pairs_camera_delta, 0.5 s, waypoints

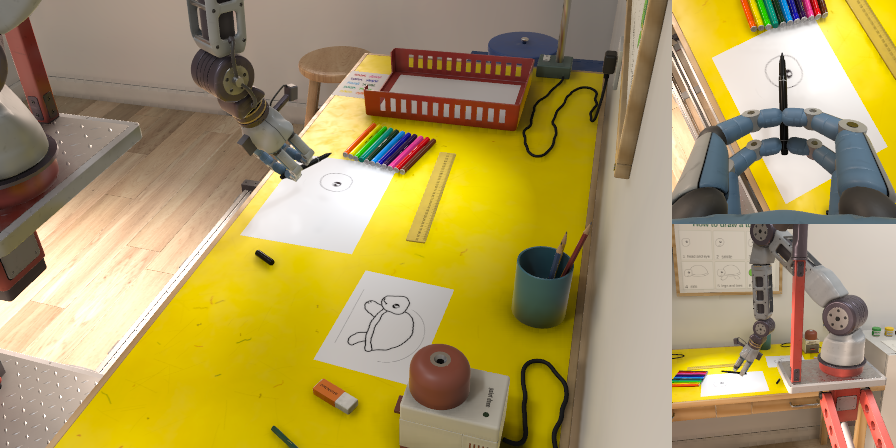R -76 -104 1287, 40 53 75, 69 36 -62, 0, tips 18 -8 130, 18 5 130, -18 10 131, -18 -11 131. Camera 732, -6 -81 -58

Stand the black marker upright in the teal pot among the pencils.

position x=+67 y=+4 z=-30 rotation rx=-22.1 ry=-20.6 rz=-11.7 thumb thumb_x=+0 thumb_y=+1 thumb_z=-1 index index_x=+0 index_y=-2 index_z=-1 middle middle_x=+0 middle_y=-5 middle_z=-2 ring ring_x=+0 ring_y=+5 ring_z=-3
